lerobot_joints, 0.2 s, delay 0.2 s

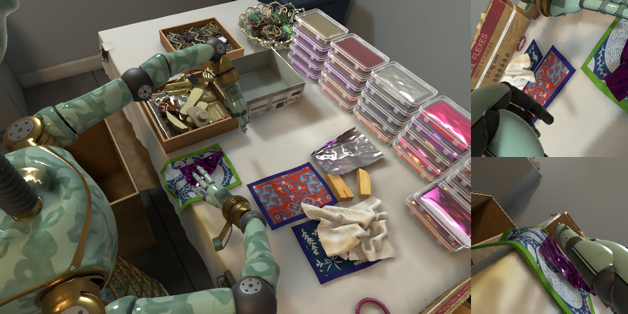R joints 96 26 55 90 1 -26 -107, 381 30 749, 3 38 -93, -9 92 37, 23, tips 47 87 62, 22 118 85, 3 128 86. L joints 103 11 6 18 31 -82 -107, 534 166 841, 21 0 -98, 0 100 0, 32, tips 12 -9 104, 13 -70 106, 5 -37 62. Torso joints 546. Camera 192 -335 1476, 34 50 -79, 87 -50 6
{"right_j1.pos": 95.7, "right_j2.pos": 26.2, "right_j3.pos": 54.5, "right_j4.pos": 90.4, "right_j5.pos": 1.4, "right_j6.pos": -26.0, "right_j7.pos": -106.7, "right_grip.pos": 29, "right_thumb_x.pos": 46.7, "right_thumb_y.pos": 87.1, "right_thumb_z.pos": 62.3, "right_index_x.pos": 22.3, "right_index_y.pos": 117.8, "right_index_z.pos": 84.9, "right_middle_x.pos": 3.4, "right_middle_y.pos": 128.5, "right_middle_z.pos": 86.0, "left_j1.pos": 103.3, "left_j2.pos": 11.0, "left_j3.pos": 5.8, "left_j4.pos": 17.7, "left_j5.pos": 30.7, "left_j6.pos": -82.1, "left_j7.pos": -107.1, "left_grip.pos": 39, "left_thumb_x.pos": 12.4, "left_thumb_y.pos": -9.0, "left_thumb_z.pos": 104.4, "left_index_x.pos": 12.9, "left_index_y.pos": -69.7, "left_index_z.pos": 105.6, "left_middle_x.pos": 5.5, "left_middle_y.pos": -36.7, "left_middle_z.pos": 61.9, "t1.pos": 546.0}

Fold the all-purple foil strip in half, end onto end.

{"right_j1.pos": 91.8, "right_j2.pos": 16.1, "right_j3.pos": 56.4, "right_j4.pos": 80.2, "right_j5.pos": 1.5, "right_j6.pos": -29.1, "right_j7.pos": -106.0, "right_grip.pos": 29, "right_thumb_x.pos": 45.9, "right_thumb_y.pos": 87.5, "right_thumb_z.pos": 62.4, "right_index_x.pos": 22.8, "right_index_y.pos": 120.3, "right_index_z.pos": 81.5, "right_middle_x.pos": 3.5, "right_middle_y.pos": 128.3, "right_middle_z.pos": 86.1, "left_j1.pos": 103.3, "left_j2.pos": 11.1, "left_j3.pos": 5.9, "left_j4.pos": 17.9, "left_j5.pos": 30.7, "left_j6.pos": -82.0, "left_j7.pos": -107.1, "left_grip.pos": 39, "left_thumb_x.pos": 12.6, "left_thumb_y.pos": -9.4, "left_thumb_z.pos": 105.1, "left_index_x.pos": 12.9, "left_index_y.pos": -70.0, "left_index_z.pos": 105.6, "left_middle_x.pos": 5.5, "left_middle_y.pos": -36.7, "left_middle_z.pos": 62.0, "t1.pos": 546.0}
